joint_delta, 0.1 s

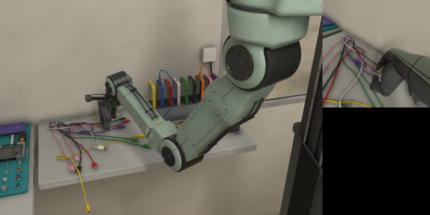R joints 55 28 83 -7 -74 23, 479 -560 878, 12 3 -99, 25 -97 0, 9, tips 22 36 129, 24 76 131, 8 53 89, -14 49 80. Torso joints 645. Camera 285 672 1612, -2 -88 -47, -100 2 -1

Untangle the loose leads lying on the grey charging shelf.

R495496489496515507499t501500500i500500500m500500500r500500500
